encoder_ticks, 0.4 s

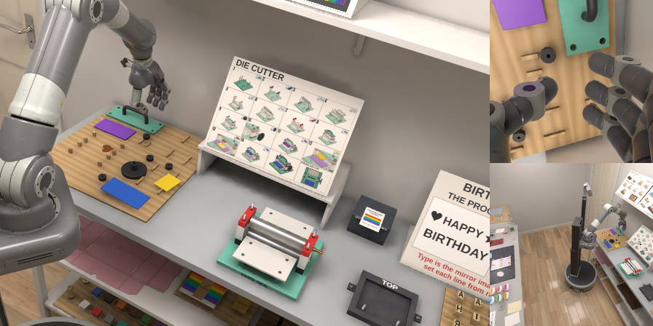R joints -48 37 1 88 -20 51 14, 513 483 145, 18 10 -98, 89 41 20, 27, tips 0 -26 176, 30 24 178, 0 24 178, -30 24 178. Torso joints 793. Camera 45 -854 1011, 45 66 -60, 88 -46 15
1500,2472,2054,3053,1825,2625,2210,27,0,-26,176,30,24,178,0,24,178,-30,24,178,793

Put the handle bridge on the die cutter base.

1444,2572,2080,2924,1792,2642,2177,27,0,-26,176,30,24,178,0,24,178,-30,25,178,793
